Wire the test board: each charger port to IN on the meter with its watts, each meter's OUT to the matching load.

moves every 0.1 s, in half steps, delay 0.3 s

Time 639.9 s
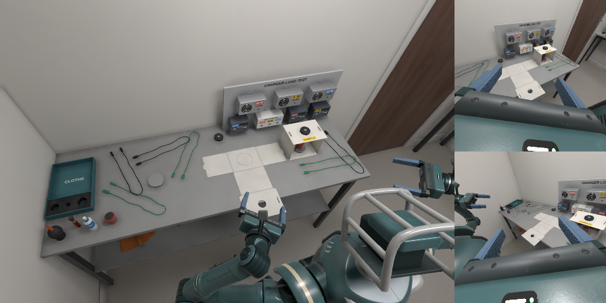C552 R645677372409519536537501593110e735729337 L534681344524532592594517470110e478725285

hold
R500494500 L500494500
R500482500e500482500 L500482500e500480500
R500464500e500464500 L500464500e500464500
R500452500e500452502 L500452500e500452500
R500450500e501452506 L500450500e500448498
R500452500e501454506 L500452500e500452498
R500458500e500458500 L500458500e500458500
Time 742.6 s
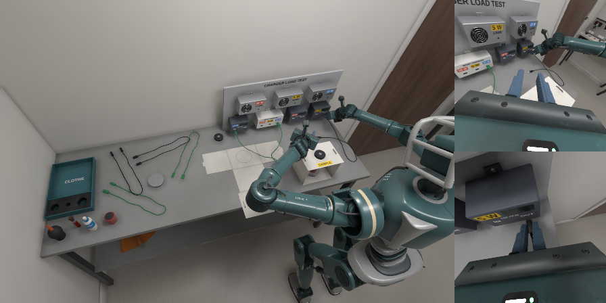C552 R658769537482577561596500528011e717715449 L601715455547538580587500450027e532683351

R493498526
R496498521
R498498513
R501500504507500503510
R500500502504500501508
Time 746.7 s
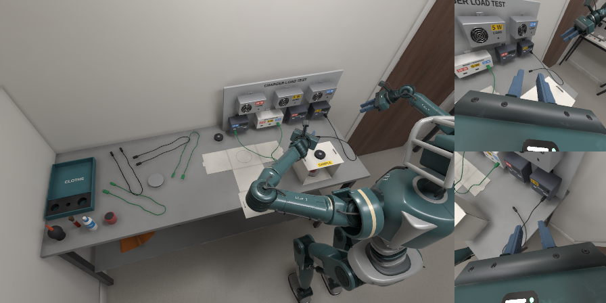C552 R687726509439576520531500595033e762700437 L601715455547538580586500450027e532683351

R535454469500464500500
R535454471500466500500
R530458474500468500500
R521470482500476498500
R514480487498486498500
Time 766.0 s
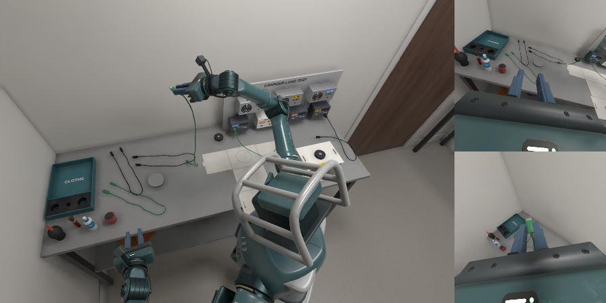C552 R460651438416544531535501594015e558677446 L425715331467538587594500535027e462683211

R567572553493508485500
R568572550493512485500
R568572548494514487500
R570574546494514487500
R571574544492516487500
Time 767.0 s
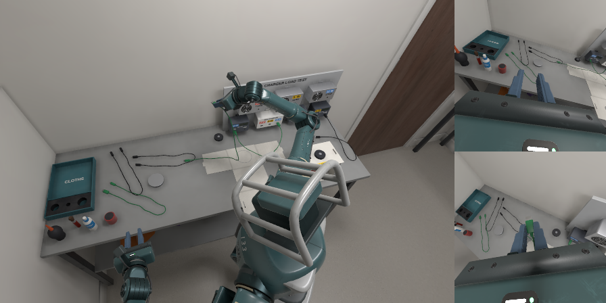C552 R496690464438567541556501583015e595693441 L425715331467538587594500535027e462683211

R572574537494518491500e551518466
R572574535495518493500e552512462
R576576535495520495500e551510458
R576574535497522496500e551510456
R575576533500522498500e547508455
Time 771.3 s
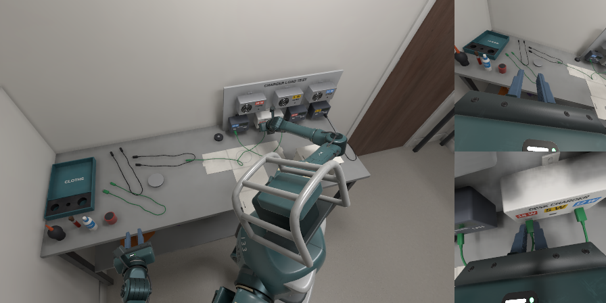C552 R557768508482577561596500528015e618703424 L425715330467538587594500535027e462683211

R494498521504500501500
R496500513
R499500504506500501510
R498500502504500501508
hold
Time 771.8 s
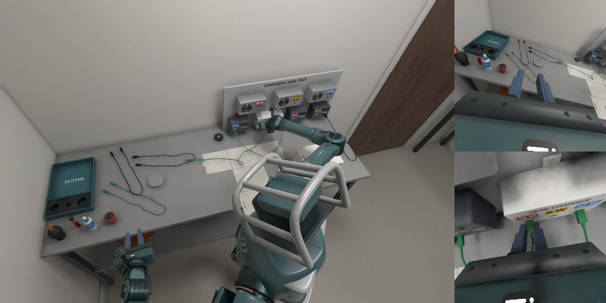C552 R557768508482578560596500528015e617703425 L425715330467538587594500535027e462684211

hold
R502498498
R504496489
R508492478
R509488470
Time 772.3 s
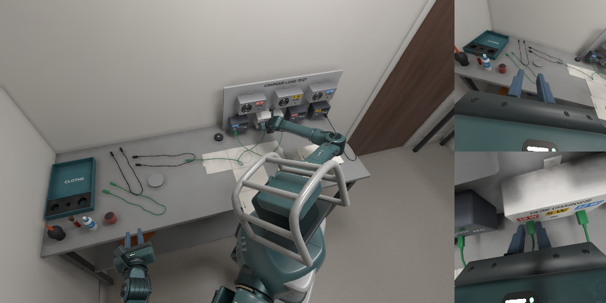C552 R557768509482577561596500528023e618704425 L425715331467538587594500535027e462684211

R507488472
R505494483
hold
hold
hold
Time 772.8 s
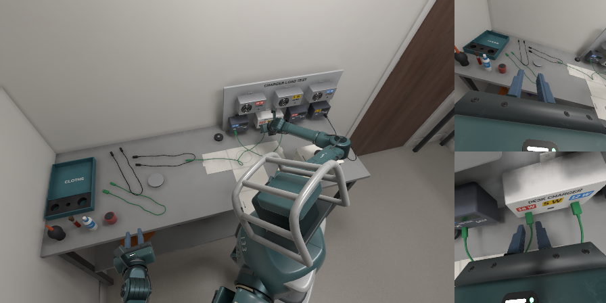C552 R559765503482577562596500528023e622704420 L425715331467538587594500535027e462684211

R498494498
R491488496500496500500
R478478490500490500500
R460472483500484500500
R438468473500476500500
R422468466500468500500e490498512
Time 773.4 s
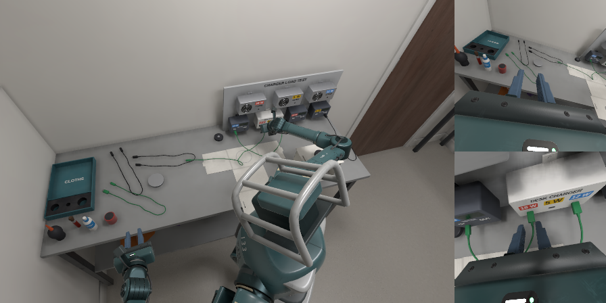C552 R557763502480577561595500531023e622703420 L425715331467538587594500535027e462684211

R415470461500466500500
R415472461500466500500
R415480461500466500500
R415490461498466500500
R411496460498464500500
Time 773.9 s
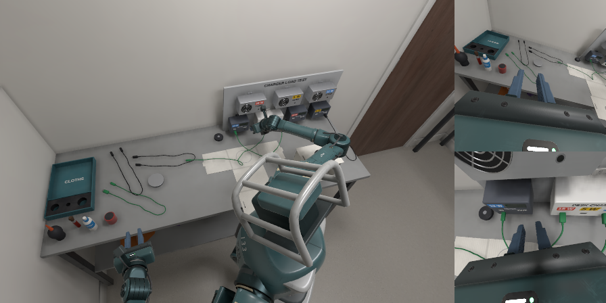C552 R537755492465577554583500556023e619701423 L425715331467538587594500535027e462684211

R409498458500464500500
R408500456500464500500e460498534
R408500456500464502500e456498535
R407500458500464502500e446492538
R409502458498464500500e442490537
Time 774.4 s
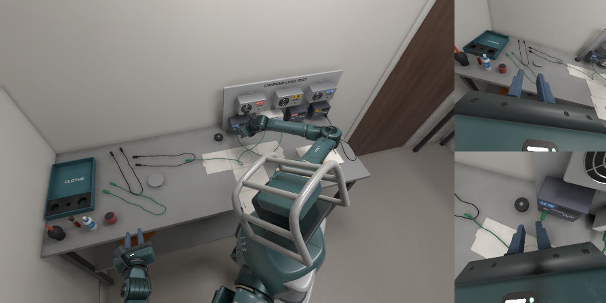C552 R514753481450577539561500579023e610699432 L425715331467538587593500535027e462684211

R409502458498464500500
R411508458500464500500
R415520459500466500500
R417530460500466500500
R420542462500464500500
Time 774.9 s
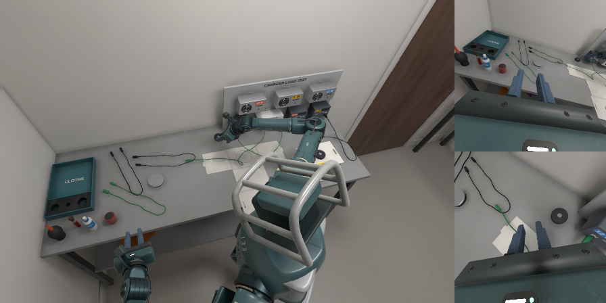C552 R489754470439577520532500595023e594697442 L425715331467538587594500535027e462683211

R422548464500464500500
R429548466500468502500
R437542469500472502500
R455530478500478500500
R471518485500486500500
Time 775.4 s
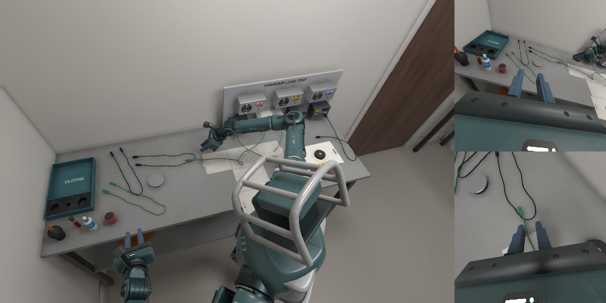C552 R468765460436577500501500600023e573697448 L425715331467538587593500535027e462684211

R487508494
R496502499
R500500500500500500500
hold
hold
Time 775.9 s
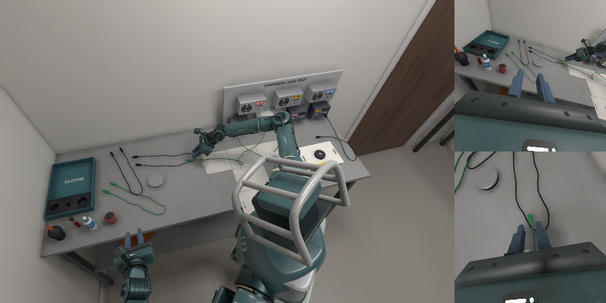C552 R461769456436577493489500599023e564699448 L425715331467538587594500535027e462684211

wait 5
R502500502
hold
hold
hold
R486508499e480494502
R469514498500500500497e464500501
R457518496e455508498
R455522496e451512497
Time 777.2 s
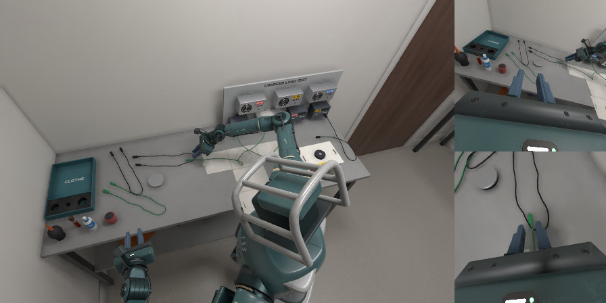C552 R461770456436577493489500599023e563698448 L425715331467538587594500535027e462684211

R452524495
R454526494500502500500
R465524496
R480524500500502500497
R494522499500500500497
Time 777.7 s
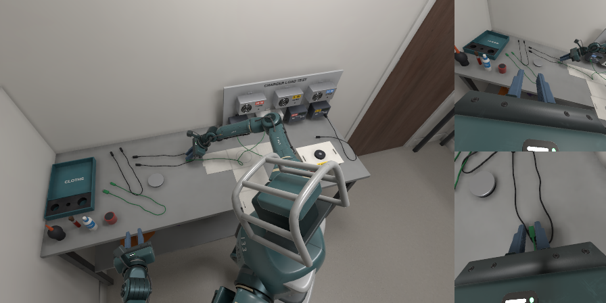C552 R450775455436577493489500599020e550701447 L425715331467538587594500535027e462684211

R500514500
R513508502
R521504502
R527504503
R529504503
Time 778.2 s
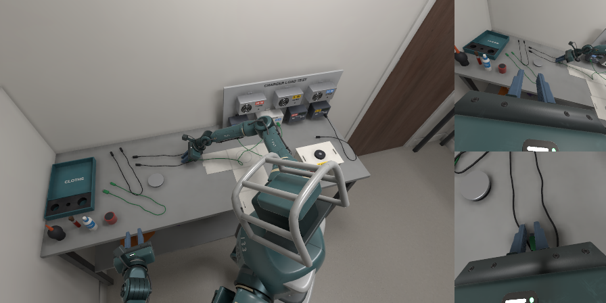C552 R446780454436577493490500599017e547704446 L425715331467538587594500535027e462684211

R529504503
R525504502
R514508501
R506512501
hold
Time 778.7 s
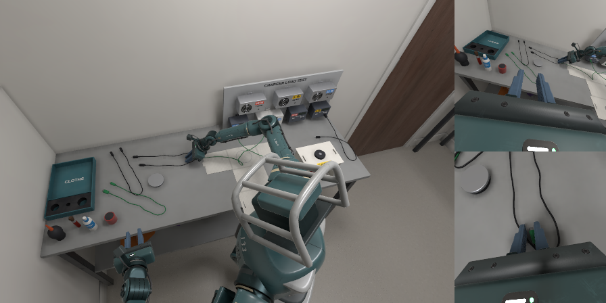C552 R453780455436576493490500600017e553703447 L425715331467538587594500535027e462684211

hold
hold
hold
R504508501
R504506501
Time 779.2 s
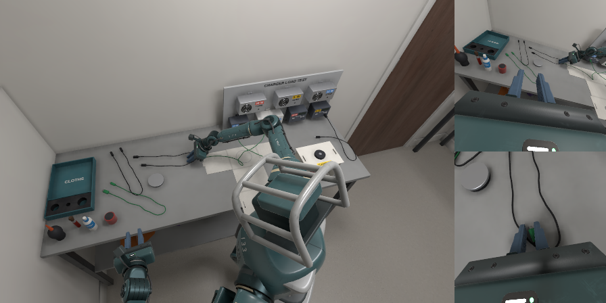C552 R453780455435576493490501600017e554703447 L425715331467538587594500535027e462684211

R504504501
hold
hold
hold
R502502502
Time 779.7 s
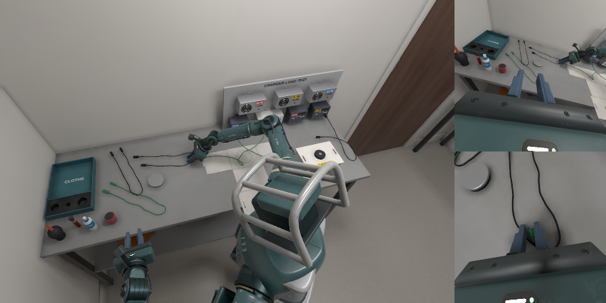C552 R453780455436576493490501600017e554703447 L425715331467538587594500535027e462684211

R500500502502500498494
hold
hold
R500500502500500500497
hold
hold
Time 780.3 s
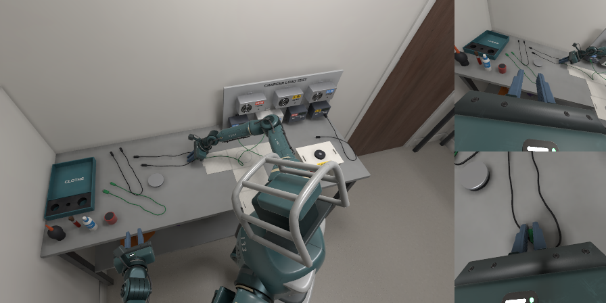C552 R454780455436577494490500600012e554703447 L425715331467538587594500535027e462684211

R500498500500500500496
R500490500500500500509
R499482496500500500490
R501480486500498500509
R503482471500496500500
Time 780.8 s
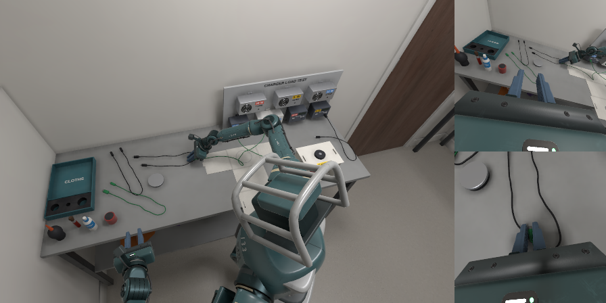C552 R454779456436577494490500600011e554702447 L425715331467538587594500535027e462684211

R504490455500494500500
R504498444500492500500
R505504442500492500500
R505506448500492500500e498488500
R504512465500494500500
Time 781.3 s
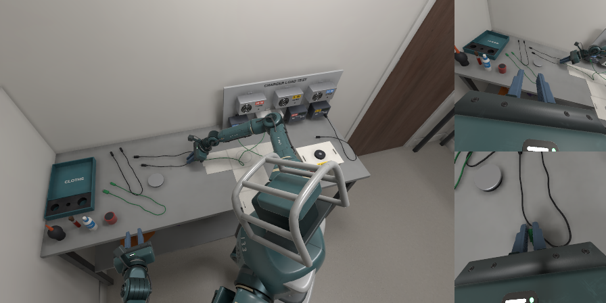C552 R455776447437577491486500599011e556700448 L425715331467538587594500535027e462684211

R501516482
R501518494
R500514500500500500512
hold
R500502500
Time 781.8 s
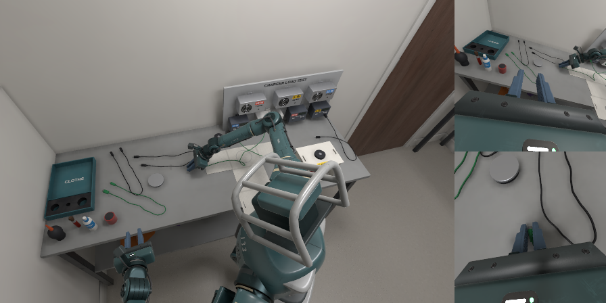C552 R455779439437577489482500598011e554699448 L425715331467538587594500535027e462684211

hold
hold
R504494501
R511488502
R519484503
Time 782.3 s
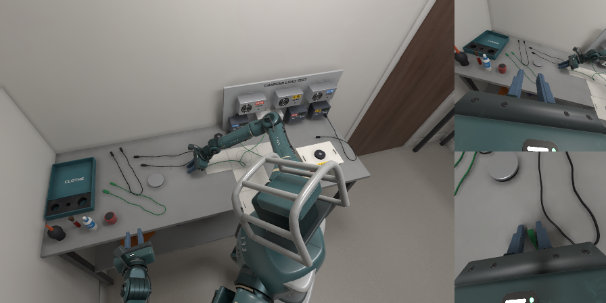C552 R455780439437577489482500598023e554699448 L425715331467538587594500535027e462684211

R523484504
R521486504
R517490503
R511496502
hold
